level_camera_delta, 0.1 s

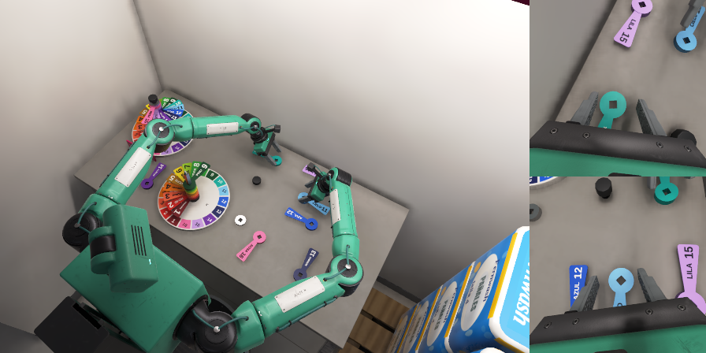R 156 1316 758, -50 84 22, 39 -1 92, 64. L 41 1325 946, 51 84 -17, -32 0 -95, 64. Base. Camera 1371, 0 84 54, 100 1 0

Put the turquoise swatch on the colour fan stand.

R500500500 L500503501 B500500500
